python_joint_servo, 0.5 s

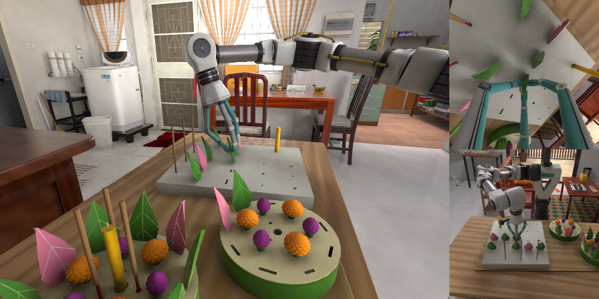R joints 116 34 -106 65 -69 103 26, 623 -198 865, -31 -2 -95, -95 -6 31, 13, tips 0 -11 199, 11 7 199, -12 7 199. Torso joints 187. Camera 490 442 1105, 22 -91 -35, -97 -23 0
arm.servo_j([2.032, 0.598, -1.850, 1.141, -1.197, 1.806, 0.457])
arm.gripper.move(0.013)
arm.move_thumb(0.000, -0.011, 0.199)
arm.move_index(0.011, 0.007, 0.199)
arm.move_middle(-0.012, 0.007, 0.199)
torso.move(0.187)

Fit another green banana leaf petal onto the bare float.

arm.servo_j([2.086, 0.594, -1.828, 1.145, -1.166, 1.855, 0.542])
arm.gripper.move(0.028)
arm.move_thumb(0.000, 0.014, 0.189)
arm.move_index(-0.011, -0.012, 0.187)
arm.move_middle(0.012, -0.012, 0.186)
